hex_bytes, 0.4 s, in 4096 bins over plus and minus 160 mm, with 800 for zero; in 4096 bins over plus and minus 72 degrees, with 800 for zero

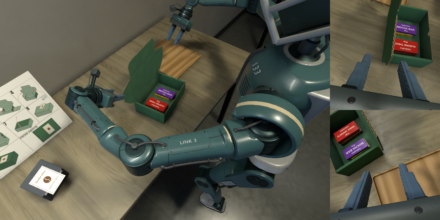R 25 654 912, -47 76 -45, -66 4 75, 46. L -216 644 540, 37 68 63, 86 1 -52, 45. Base. Camera 863, -2 81 58, 100 2 0

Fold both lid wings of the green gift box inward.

8EA86A86A90C89169C961802804802800800800978800800800
